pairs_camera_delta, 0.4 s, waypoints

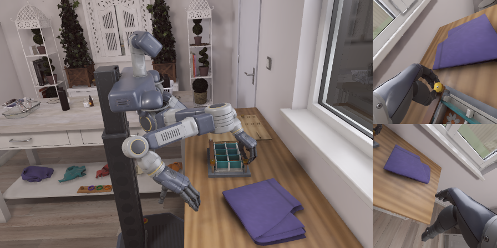R -25 252 816, 5 92 40, 99 1 -15, 96, tips 15 -12 123, 21 106 124, 4 106 125, -13 107 122, -28 104 102. L 296 175 1231, 9 93 36, -75 -18 64, 7, tips 4 -37 121, 24 -63 125, 6 -56 123, -10 -43 56, -22 -42 51. Base. Camera 755, -5 -92 -40

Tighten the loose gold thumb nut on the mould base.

R: position x=-1 y=+0 z=+0 | L: position x=-1 y=+0 z=+0 rotation rx=+0.1 ry=-0.1 rz=+0.1 grip=-7 thumb thumb_x=+12 thumb_y=-13 thumb_z=-4 index index_x=-2 index_y=+12 index_z=-4 middle middle_x=+0 middle_y=+5 middle_z=-2 ring ring_x=-1 ring_y=+0 ring_z=+0 little little_x=+1 little_y=+1 little_z=+0 | base forward=+0 left=+0 turn_left=-0.1
